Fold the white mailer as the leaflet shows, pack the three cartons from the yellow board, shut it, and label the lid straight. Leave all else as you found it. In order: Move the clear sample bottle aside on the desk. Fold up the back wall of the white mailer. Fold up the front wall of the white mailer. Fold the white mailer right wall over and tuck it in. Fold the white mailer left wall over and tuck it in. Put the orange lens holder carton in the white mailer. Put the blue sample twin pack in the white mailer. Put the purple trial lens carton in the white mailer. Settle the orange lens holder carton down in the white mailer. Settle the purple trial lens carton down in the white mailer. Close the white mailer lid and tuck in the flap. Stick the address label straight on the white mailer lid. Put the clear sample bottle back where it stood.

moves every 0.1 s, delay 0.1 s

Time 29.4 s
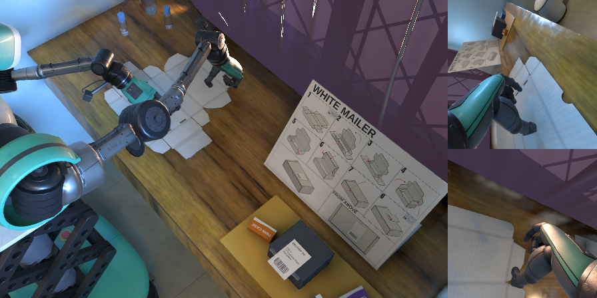C557 R492786493471595489589531533039t515509616i515583615m506543574r490540566l479539560e447724412 L440790471532591527433502574051t515499625i515409626m506456574r490460566l479461559e328761481

R502511501t500512497i501490499m500500497r500500498l500500498e493493508 Lt500493500i500507500m500500499r500500499l500500499
R502511501t501503495i501496495m500501500r499500500l500500499e488488512 L500500500t500484499i501515499m500500497r500500497l500500498
R501510500t500505499i501494498m500500499r500500499e484483515 Lt500503499i500497499m501500500r499500500l500499500
Rt501513497i502488496m500500498r500500498l500501498e488487510 Lm500500501r500500501l500500501
R499502500t500498498i500502498m500500501r500500501l500500501 Lt500511500
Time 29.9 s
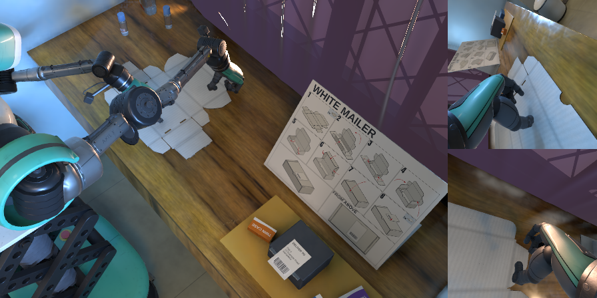C557 R492791493471595489589531533025t516519609i516575611m506544573r490540565l479539559e442719418 L440791471532591527433502574036t515489625i515418626m507456573r490460565l479461558e329762481

R500500500t501505495i501496494m499500500r499500500l501500500
Rt500491498i499509498m500500502r500500502l500500502
Ri499505500
Rl500500501
hold
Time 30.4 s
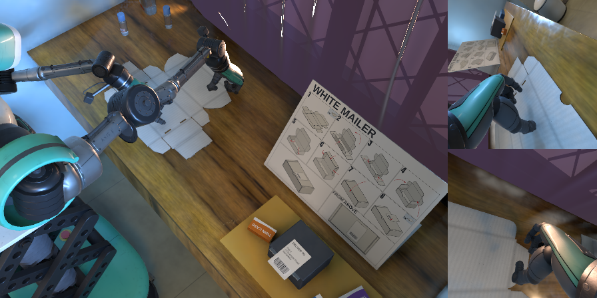C557 R492792493471595489589531533027t516518607i516576607m506544574r490540566l478539560e441718418 L440791471532591527433502574048t515496625i515410625m506456574r490460566l478461560e329762481

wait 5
B502500500
B509500500
B516500500
B518500500
B513500500
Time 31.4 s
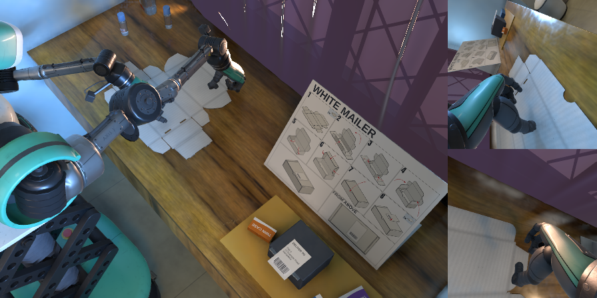C557 R494791495471595489589530533029t516516607i516577608m506544574r490540566l478539560e443718421 L442790473533591527433502574048t515496625i515410625m506456574r490460566l478461560e331762483

hold
hold
hold
hold
hold
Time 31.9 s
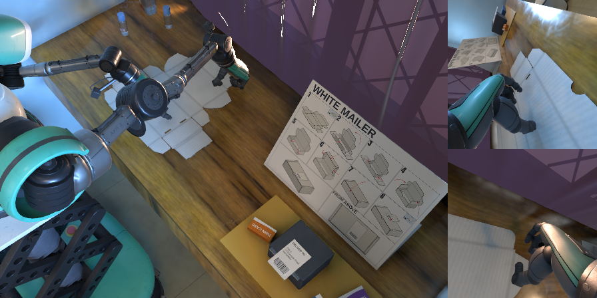C557 R497791497471595489589531533029t516516607i516577608m506544574r490540566l478539560e446718423 L444790475532591527433502574048t515496625i515410625m506456574r490460566l478461560e333762485

hold
hold
hold
R498499499e514521485 L496500496
R494500494e525542469 L492500492
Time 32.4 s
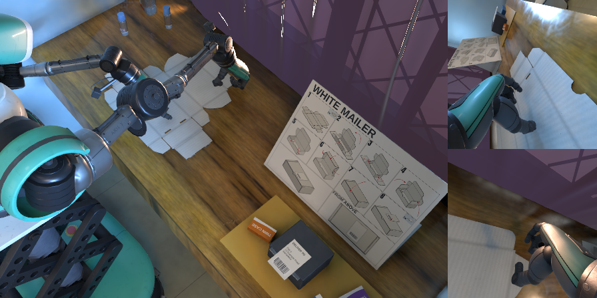C557 R497791497471595489589531533029t516516607i516577608m506544574r490540566l478539560e447721421 L444791475532591527433502574048t515496625i515410625m506456574r490460566l478461560e333762485

R491503488e524542466 L490501490
R490500487e515529474 L490500490
R491503491e507516485 L493503493501500500500
R496507496 L496507496
R499511499 L499512499
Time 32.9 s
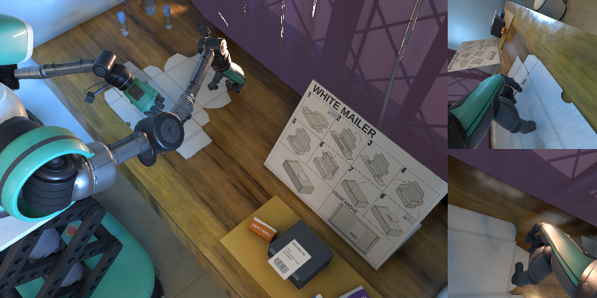C557 R493792494472595489589530533029t516516607i516577608m506544574r490540566l479539560e454734410 L440791471532590528433502574048t515496625i515410625m506456574r490460566l478461560e329763484

R500511500 L500513500
R500509500 L500510500
L500510502
R501502501
Lt504498500
